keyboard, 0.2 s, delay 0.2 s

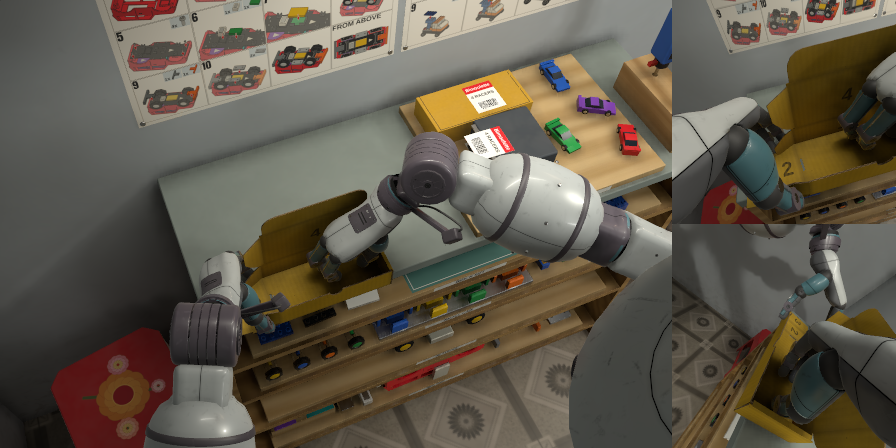R 22 1040 616, -7 99 13, -93 -2 -37, 32, tips 21 32 153, 30 84 154, 6 84 155. L -134 1035 549, 29 94 20, 44 5 -90, 76, tips 21 -6 153, 30 -108 155, 6 -96 155. Base. Camera 1863, 0 83 56, 100 0 0

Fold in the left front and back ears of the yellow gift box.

R> z4 thumb 1 0 0 index 1 1 1 L> d2 w1 i1 x45 thumb 0 -7 -1 index 0 10 -1 middle 0 8 0
